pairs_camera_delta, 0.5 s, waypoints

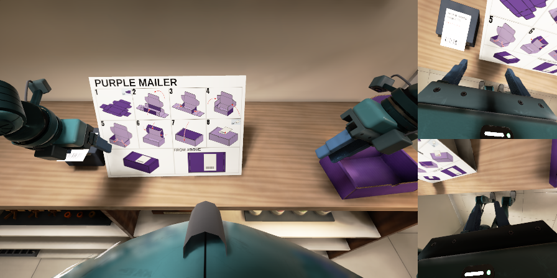R 248 31 387, -43 56 71, 90 24 35, 30. L -289 22 445, -1 30 95, 100 -2 1, 85. Base. Head -1 48. Camera 525, 0 -67 -74

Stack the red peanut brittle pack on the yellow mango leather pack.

R: position x=+0 y=+0 z=+0 | L: position x=+0 y=+0 z=+0 | base forward=+3 left=+90 turn_left=-0.2 | head pan=-0.1 tilt=+0.0
